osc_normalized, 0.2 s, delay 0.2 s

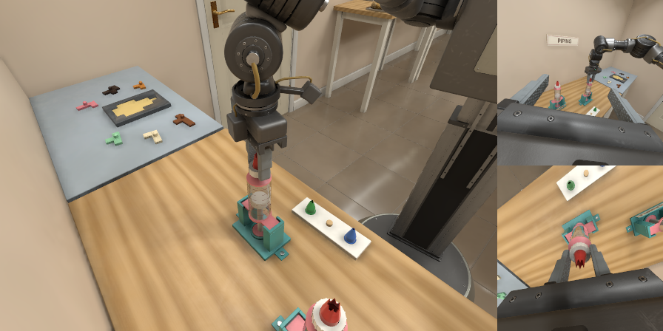R 634 -327 216, 0 0 -100, 43 90 0, 35. L 471 137 459, 53 -84 -7, -84 -53 -9, 110. Base. Camera 903 -94 536, -54 -52 -67, -66 75 -6

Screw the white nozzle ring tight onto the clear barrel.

[-0.003, 0.001, -0.001, 0.001, -0.004, -0.004, 0.12, 0.000, 0.000, 0.000, 0.000, 0.000, 0.000, -1.00, 0.000, 0.000, 0.000]
